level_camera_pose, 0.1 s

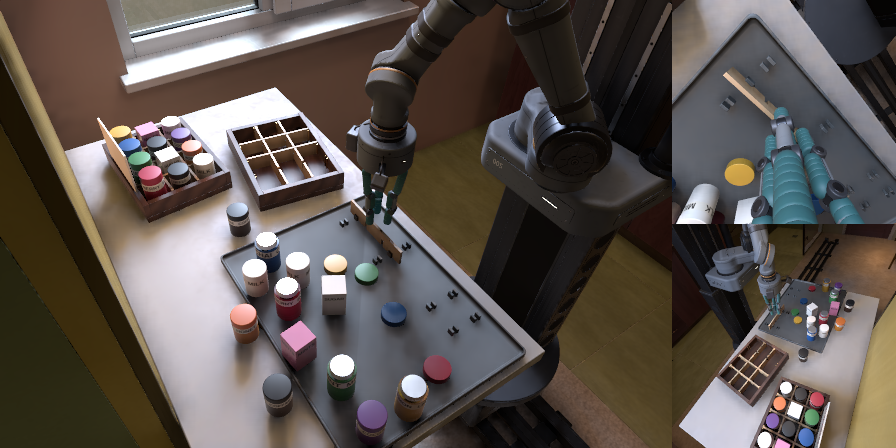R 96 712 724, 0 100 0, 85 0 53, 25. Camera 779, 1 72 70, 100 -2 0
R524678431500600500585500553025

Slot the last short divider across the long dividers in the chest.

R524679431500600500585500553025
